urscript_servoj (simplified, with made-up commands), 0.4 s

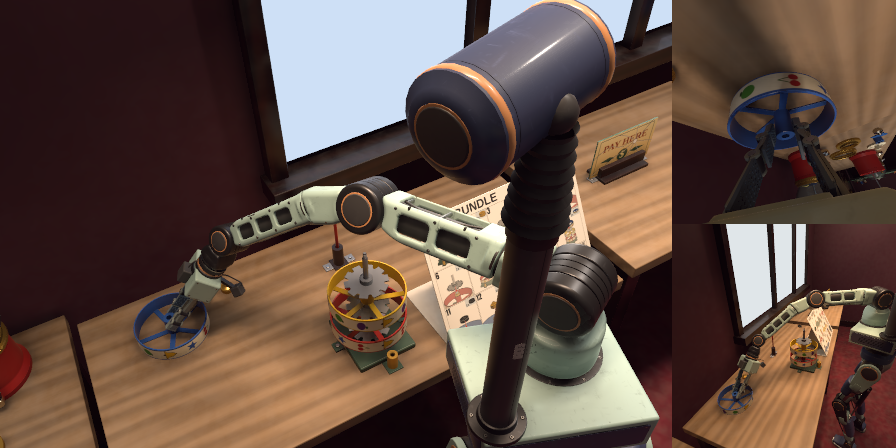R joints -45 84 25 44 3 26 -50, 418 715 46, 1 61 -79, -100 1 0, 29. Torso joints 429. Base. Camera -551 375 1166, 73 -4 -68, -13 -99 -7
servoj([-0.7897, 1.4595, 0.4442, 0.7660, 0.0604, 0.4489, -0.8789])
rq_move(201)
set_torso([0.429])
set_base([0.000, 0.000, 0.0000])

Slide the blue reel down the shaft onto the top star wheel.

servoj([-0.7786, 1.4184, 0.4435, 0.8100, 0.0610, 0.4451, -0.8715])
rq_move(255)
set_base([0.000, 0.000, 0.0001])
